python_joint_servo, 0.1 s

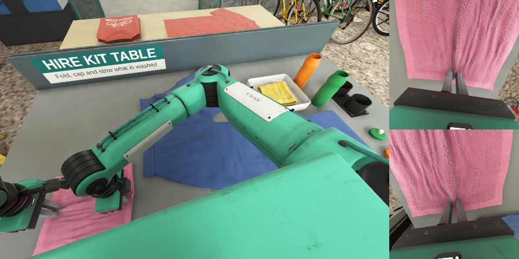R joints 78 -6 -97 111 76 -89 35, 304 147 16, 0 -1 -100, 99 -12 0, 12. L joints 73 84 -94 142 72 -78 -38, 329 347 16, 0 0 -100, -99 13 0, 10. Torso joints 564. Base. Camera 122 -21 544, 55 -18 -82, -32 -95 0
right.servo_j([1.355, -0.100, -1.698, 1.939, 1.331, -1.557, 0.605])
right.gripper.move(0.012)
left.servo_j([1.279, 1.474, -1.649, 2.474, 1.259, -1.368, -0.671])
left.gripper.move(0.010)
torso.move(0.564)
base.move(0.000, 0.000, 0.000)

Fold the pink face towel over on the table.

right.servo_j([1.353, -0.100, -1.702, 1.937, 1.328, -1.556, 0.604])
left.servo_j([1.276, 1.474, -1.651, 2.473, 1.256, -1.365, -0.672])
left.gripper.move(0.013)
